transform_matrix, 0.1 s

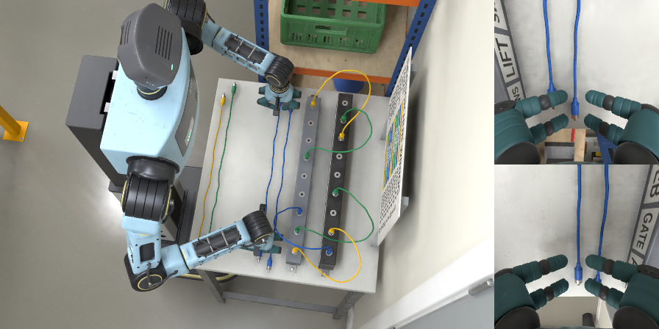R 306 -202 21, 0 0 -100, 100 0 0, 20, tips 18 -18 109, 19 18 109, -19 18 109, -19 -18 109. L 305 253 21, 0 0 -100, -100 -1 0, 20, tips 19 18 109, 19 -18 109, -19 -18 109, -19 18 109. Base. Camera 406 -585 1849, -9 32 -94, 99 14 -4
right matrix: 0.002 1.000 -0.001 0.306 1.000 -0.002 -0.002 -0.202 -0.002 -0.001 -1.000 0.021; gripper: 0.020; thumb: 0.018 -0.018 0.109; index: 0.019 0.018 0.109; middle: -0.019 0.018 0.109; ring: -0.019 -0.018 0.109
left matrix: 0.005 -1.000 0.003 0.305 -1.000 -0.005 -0.002 0.253 0.002 -0.003 -1.000 0.021; gripper: 0.020; thumb: 0.019 0.018 0.109; index: 0.019 -0.018 0.109; middle: -0.019 -0.018 0.109; ring: -0.019 0.018 0.109
base: 0.000 0.000 0.000

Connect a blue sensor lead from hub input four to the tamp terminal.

right matrix: 0.001 1.000 -0.001 0.305 1.000 -0.001 -0.002 -0.202 -0.002 -0.001 -1.000 0.003
left matrix: 0.005 -1.000 0.002 0.304 -1.000 -0.005 -0.002 0.252 0.002 -0.002 -1.000 0.006; middle: -0.019 -0.018 0.110
